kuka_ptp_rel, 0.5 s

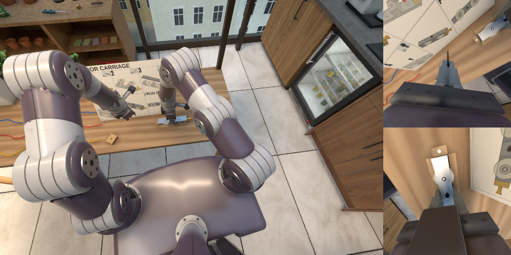R joints -22 72 -14 101 0 21 -61, 463 -26 34, 0 0 -100, 99 -13 0, 30. L joints -2 21 35 103 -4 1 129, 478 172 152, 34 -1 -94, -79 -55 -28, 4. Torso joints 850. Camera 4 -15 825, 43 -11 -90, -26 -97 0

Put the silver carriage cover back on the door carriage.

R: PTP_REL {A1 0.02, A2 -0.05, A3 -0.04, A4 -0.11, A5 0.17, A6 0.25, A7 -0.16}
R: GRIP(44.7)
L: GRIP(0.0)
